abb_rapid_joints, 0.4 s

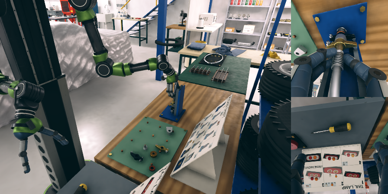R joints 0 -41 137 -44 -68 -70, 334 -290 1079, 57 0 -82, 0 100 0, 126, tips 0 -75 146, 12 74 147, -12 74 147. L joints 28 6 97 -17 -66 -126, 529 459 1022, 27 -13 -96, 28 96 -5, 11, tips 0 15 145, 12 -13 146, -12 -14 146. Torso joints 829. Base. Camera 875 -511 1581, -44 75 -49, 86 51 1
T_ROB_R: MoveAbsJ [-0.2,-41.2,137.2,-43.6,-68.3,-70.3], vmax, fine, tool0;
T_ROB_R: g_MoveTo 126.1;
T_ROB_R: Set_thumb [0.0,-74.9,145.6];
T_ROB_R: Set_index [11.5,73.7,146.7];
T_ROB_R: Set_middle [-11.5,73.7,146.7];
T_ROB_L: MoveAbsJ [28.3,6.0,96.5,-17.5,-66.1,-126.1], vmax, fine, tool0;
T_ROB_L: g_MoveTo 11.0;
T_ROB_L: Set_thumb [0.0,14.5,145.1];
T_ROB_L: Set_index [11.5,-13.3,145.9];
T_ROB_L: Set_middle [-11.5,-13.9,146.5];
Set_torso [829.2];
Set_base [0.0,0.0,0.0];

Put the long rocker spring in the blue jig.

T_ROB_R: Set_thumb [0.0,-74.8,145.6];
T_ROB_R: Set_index [11.5,73.6,146.8];
T_ROB_R: Set_middle [-11.5,73.6,146.8];
T_ROB_L: MoveAbsJ [28.3,5.6,94.1,-17.9,-63.1,-124.9], vmax, fine, tool0;
T_ROB_L: g_MoveTo 14.3;
T_ROB_L: Set_thumb [0.0,17.0,145.1];
T_ROB_L: Set_index [11.5,-15.5,146.1];
T_ROB_L: Set_middle [-11.5,-16.1,146.6];
Set_base [0.0,-0.1,0.0];
